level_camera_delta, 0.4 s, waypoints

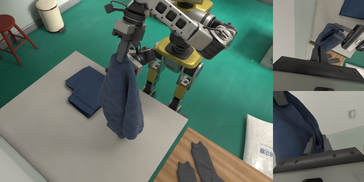R -89 621 516, -73 -21 -65, -66 0 75, 27. L -41 498 478, -30 86 -41, 52 50 69, 5. Base. Camera 1052, 2 82 57, 100 -2 0

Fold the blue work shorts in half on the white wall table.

R498500501500500500483 L500499500500500500495 B500500500
